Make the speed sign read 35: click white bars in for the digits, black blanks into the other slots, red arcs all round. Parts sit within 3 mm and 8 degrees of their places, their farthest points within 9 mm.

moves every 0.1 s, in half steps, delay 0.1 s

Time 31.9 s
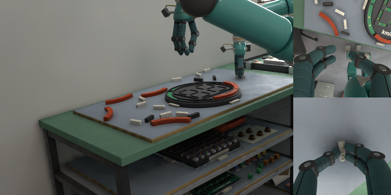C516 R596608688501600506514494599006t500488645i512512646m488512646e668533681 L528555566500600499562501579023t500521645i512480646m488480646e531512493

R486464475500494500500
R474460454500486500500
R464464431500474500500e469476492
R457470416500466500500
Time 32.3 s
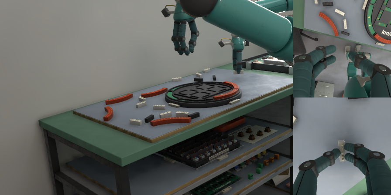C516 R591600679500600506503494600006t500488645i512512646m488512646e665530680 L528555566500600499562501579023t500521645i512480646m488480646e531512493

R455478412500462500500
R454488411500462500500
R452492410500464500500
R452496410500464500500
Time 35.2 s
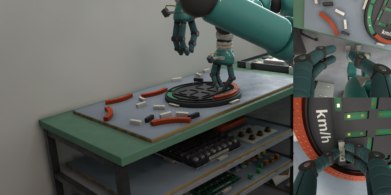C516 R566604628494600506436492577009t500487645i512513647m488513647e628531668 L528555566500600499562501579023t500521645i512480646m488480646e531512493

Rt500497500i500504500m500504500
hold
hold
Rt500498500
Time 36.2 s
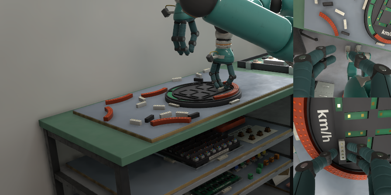C516 R566602628497600503436496577018t500482646i512517647m488517647e628530668 L528555566500600499562501579023t500521645i512480646m488480646e531512493

R511490486486498485500
R509500487491500488500
R506506492495500494500
R502512497
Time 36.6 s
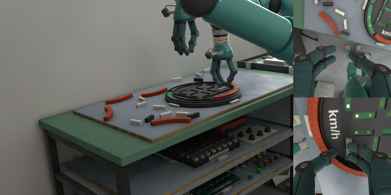C516 R568600625507600495436508576018t500482646i512517647m488517647e627532667 L528555566500600499562501579023t500521645i512480646m488480646e531512493

R500516500498500499500
R500520500
R500526500
R503532500
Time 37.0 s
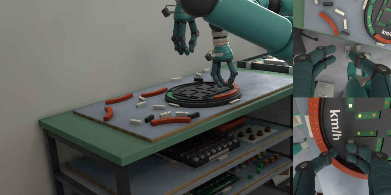C516 R568602625507600494436509576016t500482646i512514645m488514645e627533667 L528554566500600499562501579023t500521645i512480646m488480646e531512493

R503534500i500505502m500505502
R504532498i500507503m500506503
Ri500508504m500508504
Ri500510505m500509505
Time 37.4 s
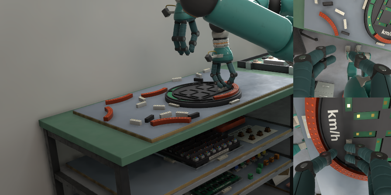C516 R568602626506600495436508576013t500482646i512512643m488512643e627533668 L528555566500600499562501579023t500521645i512480646m488480646e531512493

Ri500511506m500510506
R504518498i500512506m500511506e497500498
R504498498i500512506m500512506
R502476501500500500500i500512505m500512505
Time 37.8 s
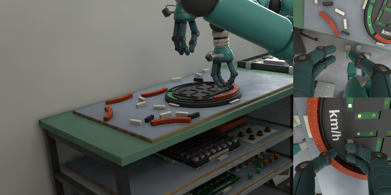C516 R568601625507600494436509576017t500482646i512516647m488516647e627531667 L528555566500600499562501579023t500521645i512480646m488480646e531512493

R496452505505500506500
R499430502510500510500i500502500m500502500
R503412500512500511500i500495498m500495498
R501414498510500510500i500493497m500493497
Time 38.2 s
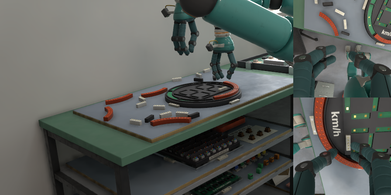C516 R568587626500600500435500576024t500482646i512523649m488523649e630524666 L528554566500600499562501579023t500521645i512480646m488480646e531512493

R501432498508500506500e509460487
R500458500506500505500e509472492
R500482500e505486496
hold
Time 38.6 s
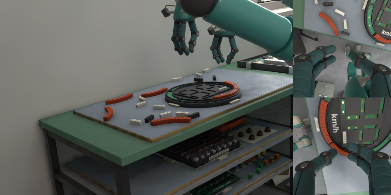C516 R568577625496600505436494576019t500482646i512518647m488518647e632518665 L528554566500600499562501579023t500521645i512480646m488480646e531511493

hold
Rm500499500
hold
B500500501
B504502510
B511506526
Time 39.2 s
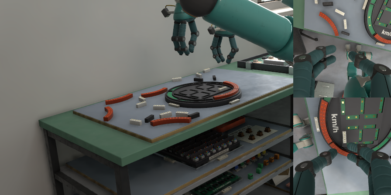C516 R567577625496600505435494576019t500482646i512518647m488517647e630518665 L528554566500600499561501579023t500521645i512480646m488480646e531511492

B519510543
B525513556
B527515563
B527515564
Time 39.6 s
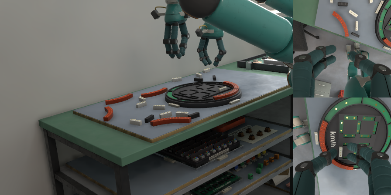C516 R547577614495600504426494566019t500482646i512518647m488517647e600518661 L516555550500600499550501587023t500521645i512480646m488480646e529511475

B525514560
B521511549
R502500501 B515508534
B507504516
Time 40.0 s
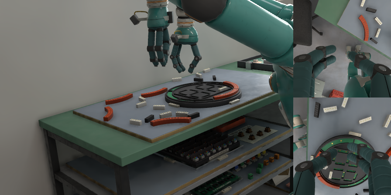C516 R525578597495600503416494553019t500482646i512518647m488517647e572518653 L505555528500600499535500594023t500521645i512480646m488480646e530511459

hold
hold
hold
hold
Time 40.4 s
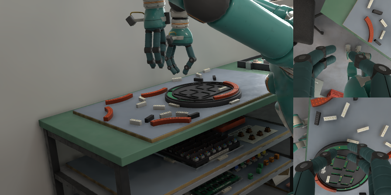C516 R524577596495600503415494552019t500482646i512518647m488517647e572518653 L505554527500600499534501594023t500521645i512480646m488480646e530511458

hold
hold
hold
R505502514t500499500i500501500m500501500 L498492493
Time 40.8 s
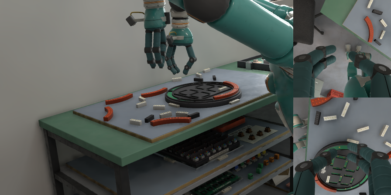C516 R524577595495600503415494552019t500482646i512518647m488517647e572518653 L505555527500600499534501594023t500521645i512480646m488480646e530511458

R509502529500502500500 L493484482
R514504548t500499500 L486484462499500502500
R520506567500504500500 L480492443496500502500
R524508585500506500500 L472502427496500502500
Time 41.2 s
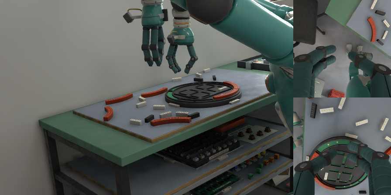C516 R526578605495600503416494553021t500481646i512519647m488518647e578520660 L502552519499600498534502594023t500521645i512480646m488480646e532513454

R528510597500506500500e567508557 L468510419496500502500
R531512603500506500500 L473516425496500502500
R533510604500506500500 L478520442496500502500
R532512605503506500500 L486520465
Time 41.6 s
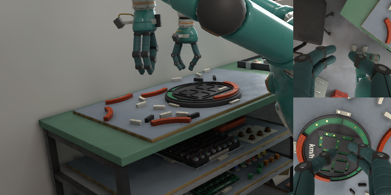C516 R532580624495600503418494557021t500481646i512519647m488518647e589521670 L497554504498600496534504594023t500521645i512480646m488480646e535517447

R530512604503506500500 L495518484497500500500
R530512601500506500500 L499510494
R531512603500506500500e571510525 L498504499
R531512603501506498500
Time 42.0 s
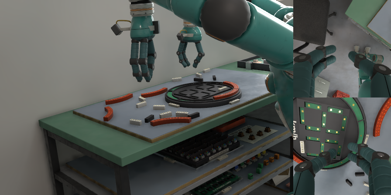C516 R539583650495600503421494561021t500481646i512519647m488518647e609526681 L495557501498600495534506594023t500521645i512480646m488480646e537519444

R530512601501506498500
R530514604500506500500
R530514604502506501500
R531514603502506501500
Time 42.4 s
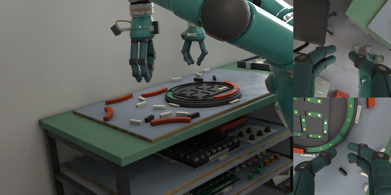C516 R546586672495600503424494564021t500481646i512519647m488518647e622529684 L495557501498600495534506594023t500521645i512480646m488480646e537519444

R531514600500506500500
R530514601500506500500
R530516601501506498500
R530518601503506500500
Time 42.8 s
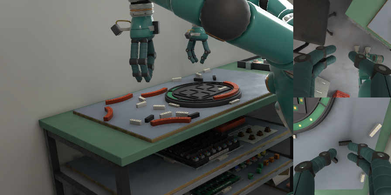C516 R552589694496600503426495568021t500481646i512519647m488518647e629531685 L495557501498600495534506594023t500521645i512480646m488480646e537519444

R530518601502506501500
R531520600500506500500
R531522600500506500500
R530526601e487504501
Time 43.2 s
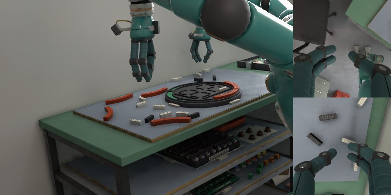C516 R559594716496600503430495571021t500481646i512519647m488518647e630533685 L495557501498600495534506594023t500521645i512480646m488480646e537519444

R529528596502504501500e479504502
R522528581502506501500
R518530563
R512526538
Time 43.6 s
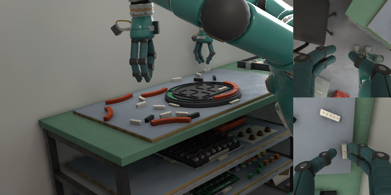C516 R564600734496600504432494573021t500481646i512519647m488518647e625535686 L495557501498600495534506594023t500521645i512480646m488480646e537520444

R506520519501502498500
R502510507
hold
hold
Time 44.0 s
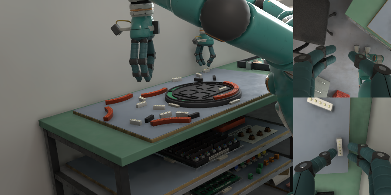C516 R565602737497600504432495573021t500481646i512519647m488518647e623536686 L495557501498600495534506594023t500521645i512480646m488480646e537520444

R501508498
R505516496
R505520496
R504520498
R503520500
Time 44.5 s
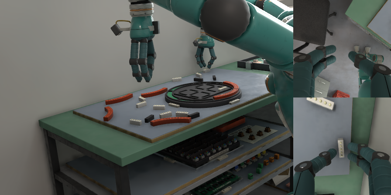C516 R566606736497600504432494573021t500481646i512519647m488518647e624537686 L495557501498600494534506594023t500521645i512480646m488480646e537520444

R500518500
R500512500
hold
hold
